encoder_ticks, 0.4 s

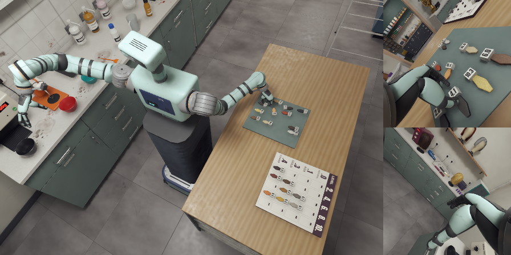R joints 101 88 -55 95 133 -115 71, 439 -346 1429, 0 0 -100, 100 0 0, 81, tips 13 -10 103, 18 89 104, 3 90 105. L joints -29 -2 143 82 85 -112 -27, -390 446 917, -1 -5 -100, -13 -99 5, 19, tips 13 -17 105, 13 -61 105, 6 -36 62. Torso joints 374. Base. Camera 553 593 2213, -39 -33 -86, -48 87 -12
3196,3055,1427,3129,3558,738,2853,81,13,-10,103,18,89,104,3,90,105,1714,2027,3677,2985,3017,771,1742,19,13,-17,105,13,-61,105,6,-36,62,374,0,0,2048

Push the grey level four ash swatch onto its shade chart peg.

3196,3055,1427,3129,3558,738,2854,81,13,-10,103,18,89,104,3,90,105,1719,2027,3677,2969,3003,792,1719,10,13,-24,105,13,-55,105,6,-36,62,374,0,0,2048
